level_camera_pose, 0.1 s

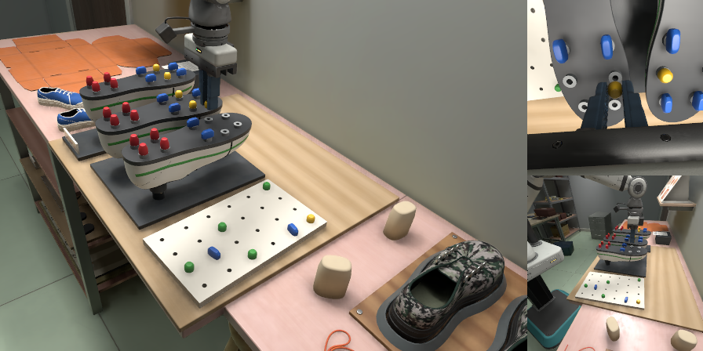R -77 367 746, 0 100 -1, -64 0 77, 15. Camera 558, 5 59 81, 100 -9 0
R481592437500600499436500577015

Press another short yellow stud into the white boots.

R481595437500600499436500577000
